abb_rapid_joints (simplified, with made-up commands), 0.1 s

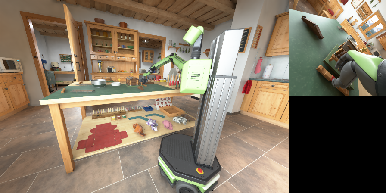R joints -37 128 76 36 89, 574 -460 826, 20 -14 -97, 73 68 5, 33, tips 15 23 124, 23 71 125, 6 71 125, -10 40 66. Torso joints 438. Base. Camera 179 842 988, 28 -92 -27, -95 -30 2
MoveAbsJ [-37.1,127.6,76.3,35.6,88.7], v10, fine, tool0;
g_MoveTo 32.7;
Set_thumb [14.7,23.0,124.4];
Set_index [23.5,70.6,125.0];
Set_middle [6.4,70.7,124.9];
Set_ring [-9.8,39.9,66.1];
Set_torso [438.4];
Set_base [0.0,0.0,0.0];

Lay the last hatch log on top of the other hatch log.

MoveAbsJ [-37.3,127.5,76.5,35.3,88.5], v30, fine, tool0;
g_MoveTo 32.8;
Set_thumb [14.8,23.0,124.4];
Set_ring [-9.8,39.9,66.2];
